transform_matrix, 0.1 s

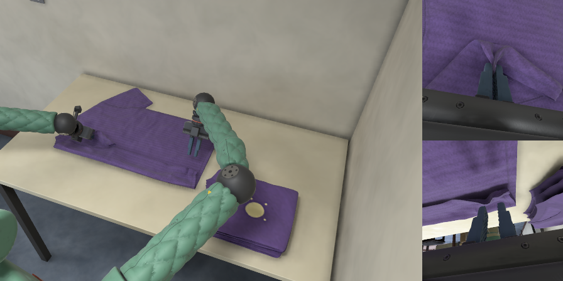R 859 -171 80, -57 -3 -82, 5 -100 0, 18. L 809 308 27, 57 3 -82, 5 -100 0, 4. Base. Camera -82 -619 1192, 66 26 -71, 39 -92 3
right matrix: 0.817 0.053 -0.574 0.859 0.045 -0.999 -0.028 -0.171 -0.575 -0.003 -0.818 0.080; gripper: 0.018
left matrix: 0.821 0.054 0.568 0.809 0.044 -0.999 0.032 0.308 0.569 -0.001 -0.823 0.027; gripper: 0.004
base: 0.000 0.000 0.000

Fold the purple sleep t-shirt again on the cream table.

left matrix: 0.828 0.063 0.557 0.809 0.049 -0.998 0.040 0.308 0.559 -0.005 -0.829 0.032; gripper: 0.000
